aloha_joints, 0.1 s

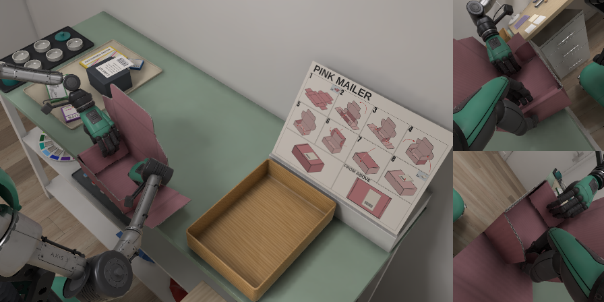R joints 26 32 -43 85 70 -58 -75, 458 -99 821, 24 0 -97, -4 100 -1, 0, tips 16 35 124, 20 50 125, 4 50 124, -12 53 121, -27 48 109. L joints 58 40 -82 78 109 -53 -75, 450 99 854, -1 -5 -100, 7 100 -5, 28, tips 15 -27 124, 21 -69 125, 4 -70 125, -13 -76 121, -28 -67 109. Torso joints 368. Base. Camera -13 -837 1947, 49 44 -75, 67 -74 0
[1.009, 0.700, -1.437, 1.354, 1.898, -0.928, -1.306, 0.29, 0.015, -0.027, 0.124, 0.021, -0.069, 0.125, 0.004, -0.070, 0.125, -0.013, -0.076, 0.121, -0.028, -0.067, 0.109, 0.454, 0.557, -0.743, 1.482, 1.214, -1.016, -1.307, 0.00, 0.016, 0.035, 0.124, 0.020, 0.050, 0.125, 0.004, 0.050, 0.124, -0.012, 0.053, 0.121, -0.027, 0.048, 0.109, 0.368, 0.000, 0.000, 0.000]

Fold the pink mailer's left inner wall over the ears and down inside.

[1.006, 0.694, -1.442, 1.347, 1.892, -0.928, -1.310, 0.13, 0.015, -0.032, 0.123, 0.021, -0.065, 0.124, 0.004, -0.069, 0.125, -0.013, -0.076, 0.121, -0.028, -0.067, 0.109, 0.455, 0.555, -0.744, 1.479, 1.214, -1.016, -1.309, 0.00, 0.016, 0.049, 0.119, 0.020, 0.039, 0.121, 0.004, 0.050, 0.123, -0.012, 0.053, 0.121, -0.027, 0.048, 0.109, 0.368, 0.000, 0.000, 0.000]
